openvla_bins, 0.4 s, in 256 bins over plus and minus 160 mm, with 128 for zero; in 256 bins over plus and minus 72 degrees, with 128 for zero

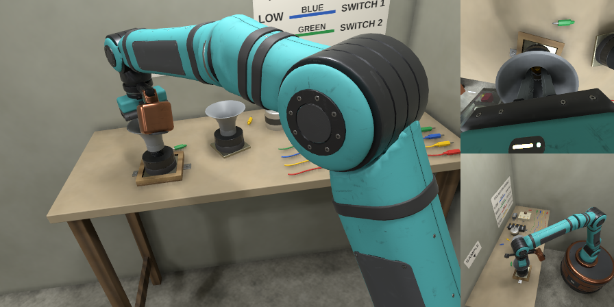R -202 -44 849, 11 83 55, 86 -36 37, 17. Camera 514, -11 -83 -55

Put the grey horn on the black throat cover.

129 133 131 128 128 128 49
